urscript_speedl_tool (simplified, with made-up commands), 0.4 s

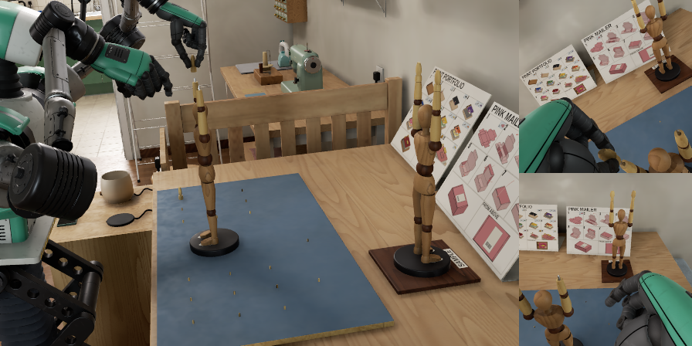R -238 249 1133, 11 82 57, 98 0 -18, 47, tips 15 4 124, 15 89 125, 6 44 74, -10 41 66, -21 39 59. L -165 229 1311, 2 99 -11, -98 0 -21, 0, tips 15 -37 124, 16 -55 125, 6 -45 63, -10 -43 56, -22 -42 51. Base. Camera 679, -3 36 93, 100 7 0

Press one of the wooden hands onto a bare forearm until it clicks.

right: speedl(in_tool([0.000, 0.000, 0.000, 0.00, 0.00, 0.00]), a=5)
right: rq_move(130)
right: set_thumb([0.000, 0.000, 0.000])
right: set_index([0.000, 0.000, 0.000])
right: set_middle([0.000, 0.000, 0.000])
right: set_ring([0.000, 0.000, 0.000])
right: set_little([0.000, 0.000, 0.000])
left: speedl(in_tool([0.001, 0.000, 0.005, 0.04, 0.00, -0.02]), a=5)
left: rq_move(255)
left: set_thumb([0.000, 0.000, 0.000])
left: set_index([0.000, 0.000, 0.000])
left: set_middle([0.000, 0.000, 0.000])
left: set_ring([0.000, 0.000, 0.000])
left: set_little([0.000, 0.000, 0.000])
set_base([0.000, 0.000, 0.000])
